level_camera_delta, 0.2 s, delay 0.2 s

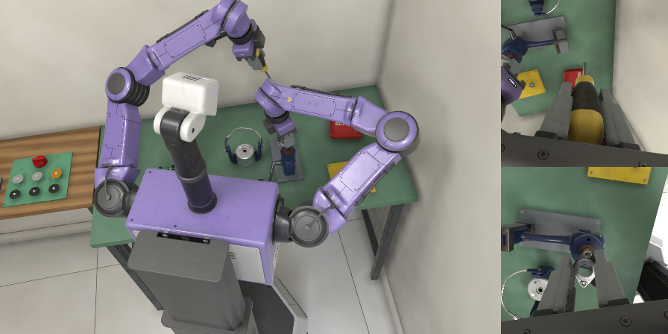R 5 1084 856, 16 98 8, 42 1 -91, 25. L -62 884 984, 25 94 24, 17 -29 94, 30. Base. Camera 1281, -8 82 57, 100 9 0

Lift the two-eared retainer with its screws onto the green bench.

R402504471499474499492 L500500500500500500471 B500500500
